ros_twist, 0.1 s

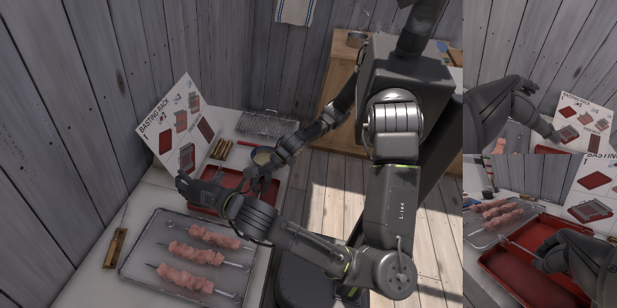R 355 140 53, -13 53 -84, 98 21 -2, 0, tips 14 35 104, 17 48 104, 4 46 101, -8 34 55, -18 33 50. L 470 372 343, 41 -83 -37, -91 -40 -10, 81, tips 13 10 103, 18 -89 104, 3 -90 105, -11 -90 102, -24 -88 86. Base. Camera 260 815 858, 21 -70 -68, -95 -30 1

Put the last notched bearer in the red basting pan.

right_twist: {linear: {x: -0.002, y: 0.002, z: -0.020}, angular: {x: 0.00, y: 0.00, z: 0.00}}
right_gripper: {position: 0.000}
right_thumb: {thumb_x: 0.000, thumb_y: 0.000, thumb_z: 0.000}
right_index: {index_x: 0.000, index_y: 0.000, index_z: 0.000}
right_middle: {middle_x: 0.000, middle_y: 0.000, middle_z: 0.000}
right_ring: {ring_x: 0.000, ring_y: 0.000, ring_z: 0.000}
right_little: {little_x: 0.000, little_y: 0.000, little_z: 0.000}
left_twist: {linear: {x: 0.000, y: 0.000, z: 0.000}, angular: {x: 0.00, y: 0.00, z: 0.00}}
left_gripper: {position: 0.081}
left_thumb: {thumb_x: 0.000, thumb_y: 0.000, thumb_z: 0.000}
left_index: {index_x: 0.000, index_y: 0.000, index_z: 0.000}
left_middle: {middle_x: 0.000, middle_y: 0.000, middle_z: 0.000}
left_ring: {ring_x: 0.000, ring_y: 0.000, ring_z: 0.000}
left_little: {little_x: 0.000, little_y: 0.000, little_z: 0.000}
cmd_vel: {linear: {x: 0.000, y: 0.000}, angular: {z: 0.00}}
